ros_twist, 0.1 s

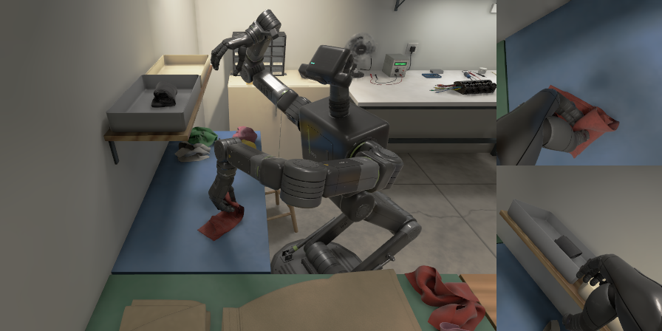R 346 -301 1222, 39 1 -92, 92 1 39, 62, tips 15 8 124, 21 85 125, 4 85 125, -12 86 121, -27 88 110. L 446 -15 852, -48 1 -87, -87 3 48, 5, tips 15 -36 125, 21 -57 126, 4 -56 126, -13 -50 122, -28 -50 109. Base. Camera 702 760 1538, -32 -77 -55, -92 39 0

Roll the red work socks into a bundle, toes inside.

right_twist: {linear: {x: 0.000, y: 0.000, z: 0.000}, angular: {x: 0.00, y: 0.00, z: 0.00}}
right_gripper: {position: 0.062}
right_thumb: {thumb_x: 0.000, thumb_y: 0.000, thumb_z: 0.000}
right_index: {index_x: 0.000, index_y: 0.000, index_z: 0.000}
right_middle: {middle_x: 0.000, middle_y: 0.000, middle_z: 0.000}
right_ring: {ring_x: 0.000, ring_y: 0.000, ring_z: 0.000}
right_little: {little_x: 0.000, little_y: 0.000, little_z: 0.000}
left_twist: {linear: {x: 0.047, y: 0.000, z: 0.000}, angular: {x: 0.01, y: 0.41, z: 0.22}}
left_gripper: {position: 0.000}
left_thumb: {thumb_x: 0.000, thumb_y: 0.000, thumb_z: 0.000}
left_index: {index_x: 0.000, index_y: 0.000, index_z: 0.000}
left_middle: {middle_x: 0.000, middle_y: 0.000, middle_z: 0.000}
left_ring: {ring_x: 0.000, ring_y: 0.000, ring_z: 0.000}
left_little: {little_x: 0.000, little_y: 0.000, little_z: 0.000}
cmd_vel: {linear: {x: 0.000, y: 0.000}, angular: {z: 0.00}}
